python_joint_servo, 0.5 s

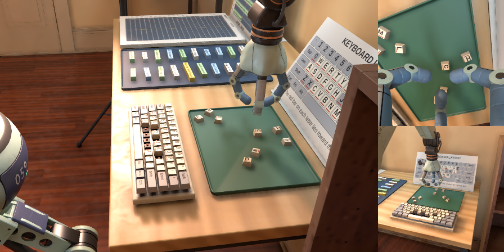R joints -5 34 86 -1 50 49, 538 45 70, -1 0 -100, 72 -70 -1, 29, tips 0 -23 133, 20 11 132, -19 11 133. Torso joints 211. Base. Camera 325 -637 480, 8 83 -55, 100 -9 1
arm.servo_j([-0.080, 0.600, 1.494, -0.014, 0.877, 0.861])
arm.gripper.move(0.029)
arm.move_thumb(0.000, -0.023, 0.133)
arm.move_index(0.020, 0.011, 0.132)
arm.move_middle(-0.019, 0.011, 0.133)
torso.move(0.211)
base.move(0.000, 0.000, 0.000)

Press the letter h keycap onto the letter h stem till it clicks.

arm.servo_j([-0.085, 0.782, 1.257, -0.022, 0.923, 1.425])
arm.move_middle(-0.020, 0.011, 0.133)
